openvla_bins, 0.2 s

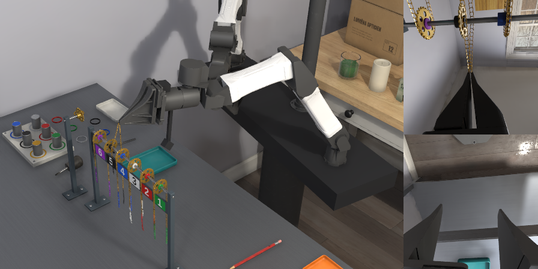R 88 -93 1949, -6 84 55, 50 50 -71, 75. L -190 -31 1476, -86 16 -49, 50 51 -71, 1. Camera 1982, 3 -82 -57

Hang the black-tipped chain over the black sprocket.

128 128 128 128 128 128 255 127 135 137 130 130 125 4
